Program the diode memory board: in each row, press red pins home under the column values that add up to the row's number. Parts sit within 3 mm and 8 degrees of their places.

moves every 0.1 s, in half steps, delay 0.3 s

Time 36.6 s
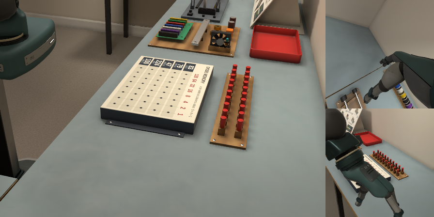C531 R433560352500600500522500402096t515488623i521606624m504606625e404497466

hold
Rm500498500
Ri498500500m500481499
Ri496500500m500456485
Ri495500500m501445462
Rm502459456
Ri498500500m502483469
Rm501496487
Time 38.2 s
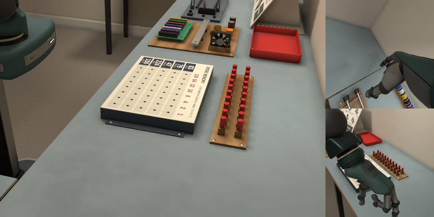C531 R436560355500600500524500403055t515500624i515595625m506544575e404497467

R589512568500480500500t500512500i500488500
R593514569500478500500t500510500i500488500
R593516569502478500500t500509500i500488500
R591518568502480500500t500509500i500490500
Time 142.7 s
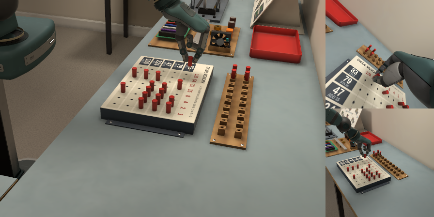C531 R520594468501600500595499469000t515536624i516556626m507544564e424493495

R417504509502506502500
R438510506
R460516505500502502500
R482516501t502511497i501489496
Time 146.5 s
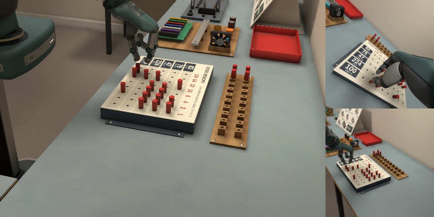C531 R495596472500600500594500466005t516533624i516561626m507545563e401488502

R617500504500492498500m500501504
R617500504500494498500m500500502
R615502504500494498500t499499500m499500502
R613504503500494498500m499500502
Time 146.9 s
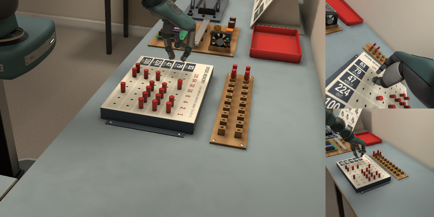C531 R518595472499600500596501472005t516533624i515562626m507544570e418491497

R603508503500494498500m500500502
R579522503
R553538502
R526540501
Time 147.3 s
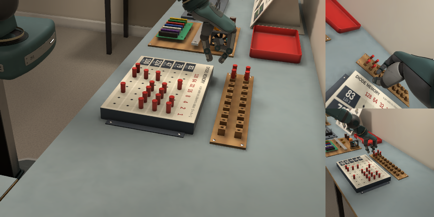C531 R542595472499600500597501476006t515532624i515561626m506544573e436499494

R508532501498498498500
R500516500
hold
R500500500
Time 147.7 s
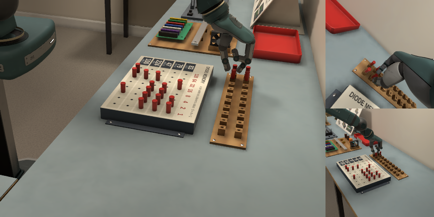C531 R551602472499600500597501478006t515532624i515561626m507544574e447506492

hold
Rt500505500i500495500
hold
Rt500505500i501494500
Rt501502499i501496499
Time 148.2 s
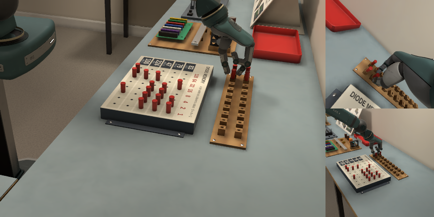C531 R551604472500600500598500478006t515532624i515561626m507544574e448507492

Rt501507497i502491496m500500499
Rt501513495i502485494m500500497
R500496500t501516495i502485494
R498478500m500500497
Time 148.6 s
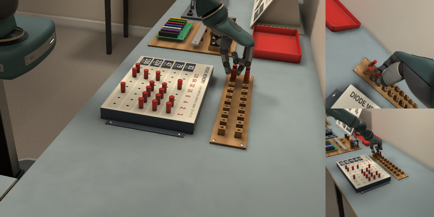C531 R551604472500600500598500478001t515535624i516558626m507544574e448507492

R490458500t502514495m500500497
R458454498500502500500m500500497
R423464496500504500500m500500497
R401478493500506500500
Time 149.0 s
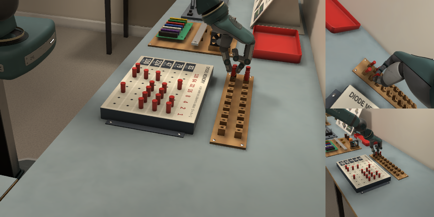C531 R551601472500600500598500478000t515537624i516557625m507544570e447506492

R391492494502508502500m500500497
R387500495502508502500
R387500493500508502500
R389500493500508502500m500500497
